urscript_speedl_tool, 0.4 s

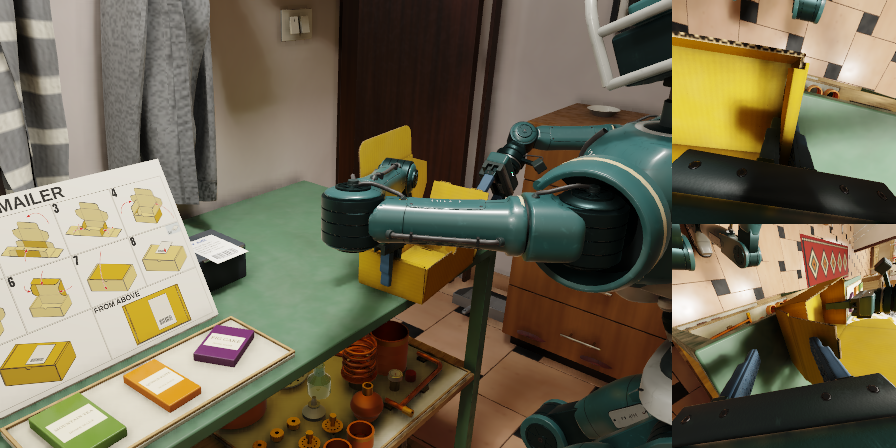R 339 506 1324, -51 64 -58, -42 -77 -48, 67. L 117 566 1095, -1 100 1, -65 0 -76, 11. Base. Camera 1359, 1 38 92, 100 -2 0

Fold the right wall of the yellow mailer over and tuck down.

speedl(in_tool([-0.029, 0.116, 0.091, -0.01, 0.04, 0.00]), a=5) # right
rq_move(145) # right
speedl(in_tool([0.000, 0.000, 0.000, 0.00, 0.00, 0.00]), a=5) # left
rq_move(234) # left
set_base([0.000, 0.000, 0.000])
